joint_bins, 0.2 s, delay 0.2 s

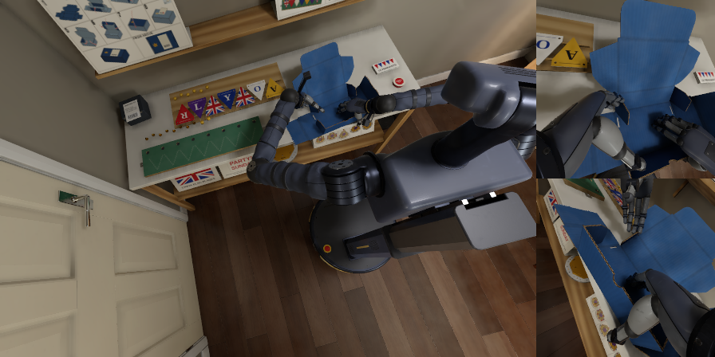R joints 56 35 -92 108 25 -51 53, 471 -27 764, 5 2 -100, 79 61 5, 96, tips 16 -8 123, 21 106 124, 4 106 125, -12 107 122, -28 104 103. L joints 39 44 -47 99 69 -63 70, 529 125 854, -26 -72 -64, -86 -13 50, 96, tips 15 16 121, 22 -111 122, 4 -111 123, -13 -111 119, -28 -108 99. Torso joints 678. Base. Camera -86 407 1806, 33 2 -94, -24 -97 -10

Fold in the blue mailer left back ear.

128 128 128 128 128 128 128 224 128 128 128 128 128 128 128 128 128 128 128 128 128 128 128 120 134 128 145 116 133 139 255 128 128 128 128 128 128 128 128 128 128 128 128 128 128 128 128 128 128 128
